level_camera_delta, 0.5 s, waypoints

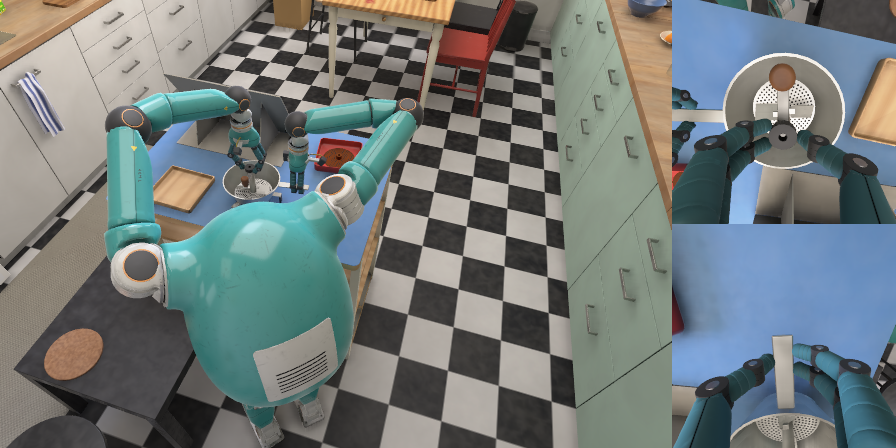R -86 944 970, -1 100 1, -13 0 -99, 17, tips 0 -18 145, 12 16 145, -12 16 146. L -241 886 991, 1 100 0, -99 1 16, 26, tips 0 22 145, 12 -21 147, -12 -21 147. Base. Camera 1031, 2 76 65, 100 -3 0

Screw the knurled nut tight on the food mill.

R500500500500500500485t500512496i500489495m500493498 L499500500500504500478t500467483i500528488m500528488 B500500500
